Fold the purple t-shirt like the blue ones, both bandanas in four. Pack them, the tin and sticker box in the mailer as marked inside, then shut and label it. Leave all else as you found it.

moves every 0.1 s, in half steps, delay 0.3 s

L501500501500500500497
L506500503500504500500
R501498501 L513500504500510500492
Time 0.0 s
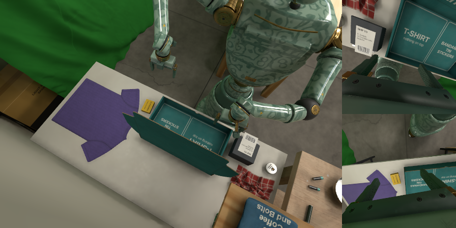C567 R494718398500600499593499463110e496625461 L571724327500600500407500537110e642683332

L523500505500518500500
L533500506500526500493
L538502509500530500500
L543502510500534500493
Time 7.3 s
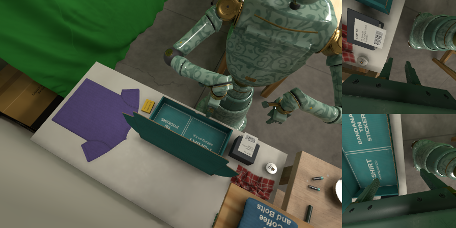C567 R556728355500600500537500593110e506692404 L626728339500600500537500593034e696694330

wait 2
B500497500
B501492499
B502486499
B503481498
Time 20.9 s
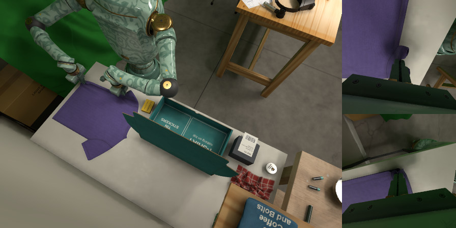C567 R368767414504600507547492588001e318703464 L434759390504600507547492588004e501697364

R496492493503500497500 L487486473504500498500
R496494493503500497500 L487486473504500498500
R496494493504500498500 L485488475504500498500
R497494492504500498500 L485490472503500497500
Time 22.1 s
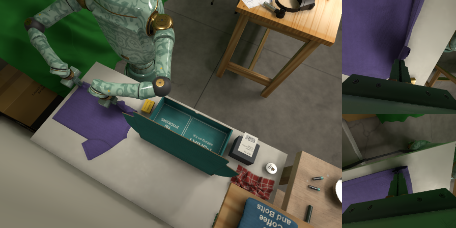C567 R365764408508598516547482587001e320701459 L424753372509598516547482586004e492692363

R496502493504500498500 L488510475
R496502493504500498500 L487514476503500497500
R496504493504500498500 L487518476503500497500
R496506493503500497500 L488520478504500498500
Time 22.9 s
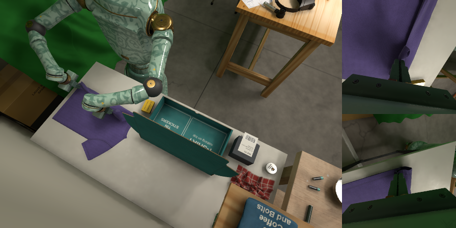C567 R363766404512597522546475585001e322702456 L417760360512597523546474585004e481697364

R498508496504500498500 L493526487504500498500
R499508499 L496526490
R500506500501500499500 L497520494501500499500
R500504500503500497500 L498512496501500499500
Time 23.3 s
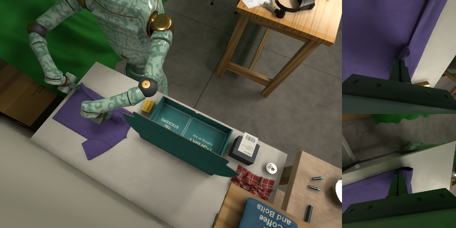C567 R362768403514596526545470584001e324703453 L415765356514595526546470584004e475700366

L499506499
L500502500
hold
hold
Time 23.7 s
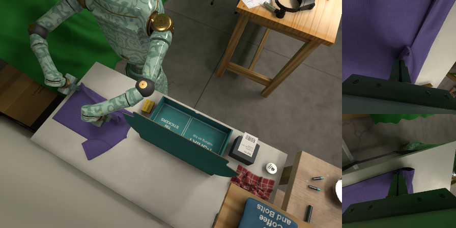C567 R362769402515595528545469584001e325703453 L415769355515595527545469583004e473702367

hold
R500498500499500501510 L501498499499500501510
R500496500497500503514 L501496499496500502511
R500496500494500503500 L500496500496500502500
R500496500494500503507 L500496500496500502508
R500496500496500502500 L500496500496498502500
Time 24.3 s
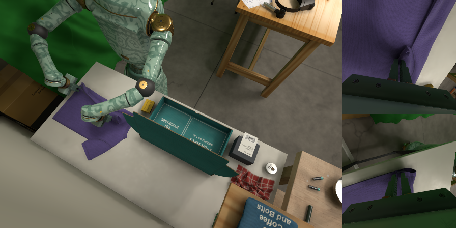C567 R362769402514595527545470584015e325703453 L415769355514595526546470584015e473702367

R500496497497500503500 L501496499497498503500
R498498496496500504500 L500498494497500503500
R496500493494500503500 L501500490494500503500
R494500489492500503500 L500500483490500504500
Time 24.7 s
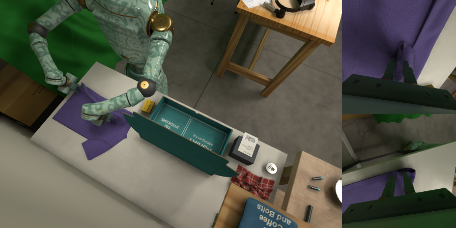C567 R362768402513596523546473585022e324703454 L415768355513596523545473585023e475702367

R491500483489500506503 L499500477489500506500
R491500480487500507500 L498500473487500507500
R490500479486500509500 L495500470485500507500
R487498476485500507500 L494500472485500507500
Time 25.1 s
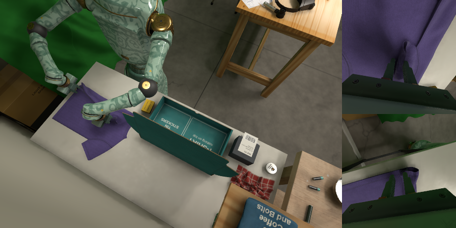C567 R360768400510598518546479586024e323703454 L415768351510598518546479586023e476702366

R487496476485500507500 L494498472485500507500
R488496478485500507500 L492498473485500507500
R488494478486500509500 L491496475487500507503
R488492480489500506500 L491494480489500506500
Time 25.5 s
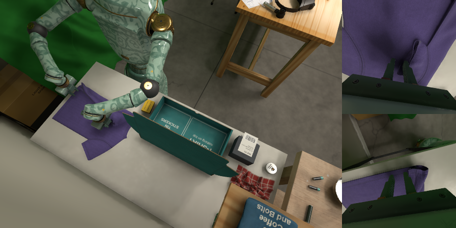C567 R358768395504600508547491588025e323703455 L413768345504600508547491588023e478702366

R491488483492500503503 L492490482490500504500
R491484486493500504500 L491484483493500504500
R491480486493500504500 L491478486494500503504
R493480487494500503500 L491476489494500503500
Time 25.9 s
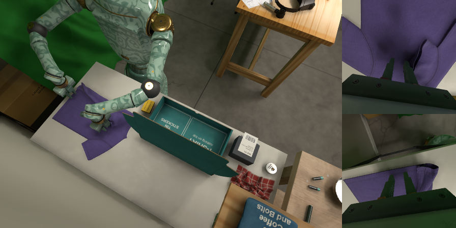C567 R355767390499600499548502588027e323703455 L411768340500600498547502588026e479702366

R494480489494500503500 L493474490494500503500
R496482490 L494478492
R497486494499500501503 L496484496499500501500
R499492499499500501500 L497492500499500501500
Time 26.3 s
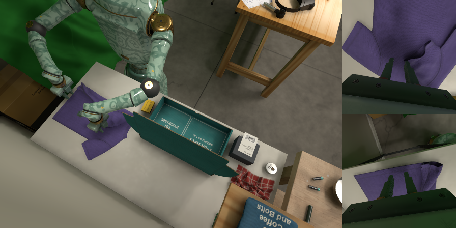C567 R353762387496600493547508588028e323701455 L409762336497600494547507588030e479699365

hold
hold
hold
hold
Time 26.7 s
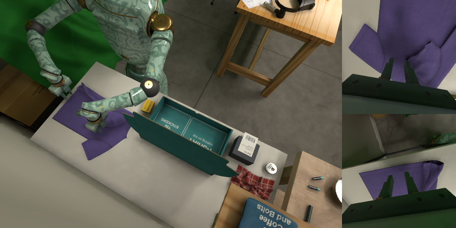C567 R353760386495600492547509588031e322700455 L409760336496600493547508588030e479698365

R506496508501500499500
R512494517503500497497
R518494525506500497500
R521494533507500496500
R523494536507500496500
R525496538507500496497
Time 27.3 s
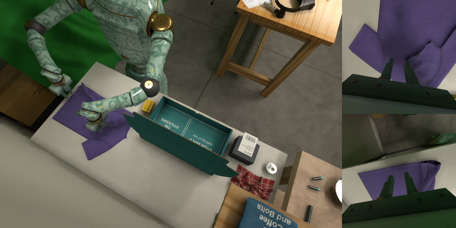C567 R354760387496600493547508588028e322700455 L409760336496600493547508588030e479698365

R524502539506500497500
R524508539
R523516536501500499500
R519524529
